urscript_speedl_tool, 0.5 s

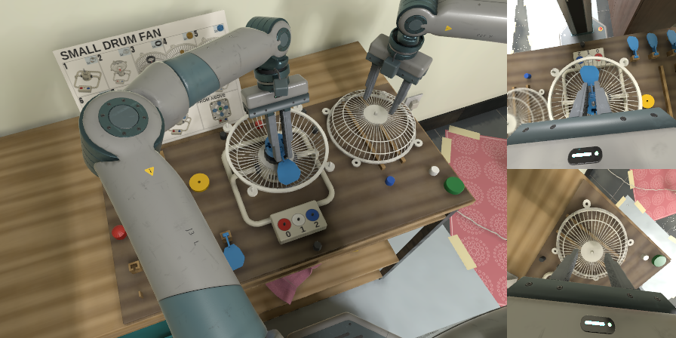R 307 724 630, 0 100 0, 75 0 -66, 64. L 49 693 455, 13 91 -39, -94 0 -33, 16. Base. Camera 849, -2 86 51, 100 2 0

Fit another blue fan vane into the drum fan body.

speedl(in_tool([0.001, 0.000, 0.000, 0.00, 0.00, 0.00]), a=5) # right
rq_move(127) # right
speedl(in_tool([0.059, 0.108, -0.042, 0.00, 0.00, 0.00]), a=5) # left
rq_move(224) # left
set_base([0.000, 0.000, 0.000])
